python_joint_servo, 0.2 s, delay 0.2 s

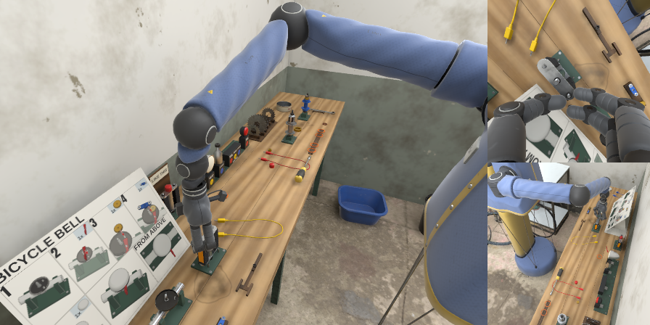R joints 101 2 -113 95 -66 9 40, 697 172 112, 0 0 -100, -79 62 0, 5, tips 0 -16 160, 15 17 162, -15 7 158. Torso joints 781. Base. Camera 333 610 736, 39 -75 -54, -88 -47 2
arm.servo_j([1.768, 0.038, -1.972, 1.652, -1.160, 0.160, 0.705])
arm.gripper.move(0.005)
arm.move_thumb(0.000, -0.016, 0.160)
arm.move_index(0.015, 0.017, 0.162)
arm.move_middle(-0.015, 0.007, 0.158)
torso.move(0.781)
base.move(0.000, 0.000, 0.000)

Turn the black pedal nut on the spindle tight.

arm.servo_j([1.826, 0.010, -2.050, 1.668, -1.072, 0.209, 0.095])
arm.gripper.move(0.007)
arm.move_index(0.015, 0.015, 0.160)
arm.move_middle(-0.015, 0.013, 0.160)
